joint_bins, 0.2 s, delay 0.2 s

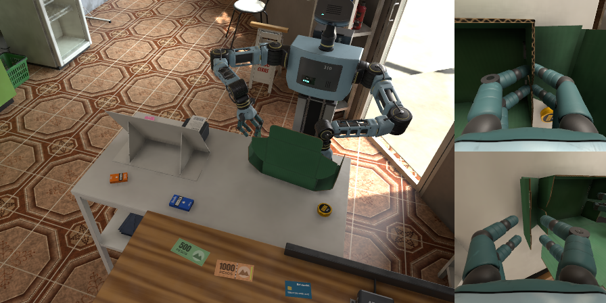R joints 85 60 -80 105 104 -81 -44, 466 -188 1006, 0 36 -93, 3 93 36, 32, tips 19 -26 130, 19 23 130, -19 23 130, -19 -23 130. L joints 79 36 -88 100 76 -93 -28, 466 143 903, 1 14 -99, 3 99 14, 0, tips 19 6 130, 19 -6 126, -19 -6 126, -19 8 127. Torso joints 703. Base. Camera 1630 185 2022, -67 -28 -68, -41 91 2

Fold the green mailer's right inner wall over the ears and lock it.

106 137 132 117 153 146 93 101 128 128 128 128 128 128 128 128 128 128 128 128 128 128 128 128 128 128 128 0 128 128 128 128 128 128 128 128 128 128 128 128 128 128 128 128
